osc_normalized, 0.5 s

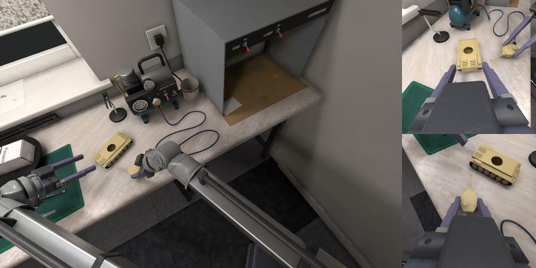R 355 766 28, -9 67 -74, 99 14 0, 40. L 319 937 70, 79 -27 -56, -32 -95 0, 64. Camera 214 425 646, 47 22 -85, 29 -95 -8

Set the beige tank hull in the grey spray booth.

[-0.003, -0.001, 0.104, 0.000, 0.000, 0.000, 0.19, -0.005, 0.001, 0.101, 0.000, 0.000, 0.000, -0.61]
